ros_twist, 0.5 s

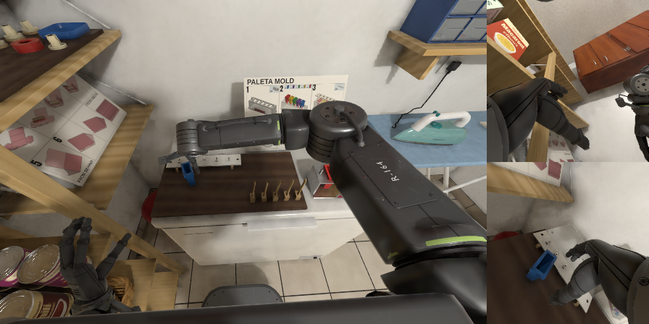R 510 141 136, -1 -1 -100, 94 34 -1, 73, tips 12 -3 105, 20 82 106, 5 82 105, -8 34 55, -18 33 49. L 263 271 214, 99 -15 6, 1 -30 -95, 81, tips 13 10 103, 18 -89 104, 3 -90 105, -11 -90 102, -24 -88 86. Base. Head -3 50. Camera 128 -2 586, 64 -3 -77, -5 -100 0

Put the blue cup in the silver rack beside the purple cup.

right_twist: {linear: {x: 0.003, y: 0.043, z: -0.018}, angular: {x: 0.00, y: 0.00, z: 0.00}}
right_gripper: {position: 0.073}
right_thumb: {thumb_x: 0.000, thumb_y: 0.000, thumb_z: 0.000}
right_index: {index_x: 0.000, index_y: 0.000, index_z: 0.000}
right_middle: {middle_x: 0.000, middle_y: 0.000, middle_z: 0.000}
right_ring: {ring_x: 0.000, ring_y: 0.000, ring_z: 0.000}
right_little: {little_x: 0.000, little_y: 0.000, little_z: 0.000}
left_twist: {linear: {x: 0.000, y: 0.000, z: 0.000}, angular: {x: 0.00, y: 0.00, z: 0.00}}
left_gripper: {position: 0.081}
left_thumb: {thumb_x: 0.000, thumb_y: 0.000, thumb_z: 0.000}
left_index: {index_x: 0.000, index_y: 0.000, index_z: 0.000}
left_middle: {middle_x: 0.000, middle_y: 0.000, middle_z: 0.000}
left_ring: {ring_x: 0.000, ring_y: 0.000, ring_z: 0.000}
left_little: {little_x: 0.000, little_y: 0.000, little_z: 0.000}
cmd_vel: {linear: {x: 0.000, y: 0.000}, angular: {z: 0.000}}
head: {pan: 0.00, tilt: 0.00}
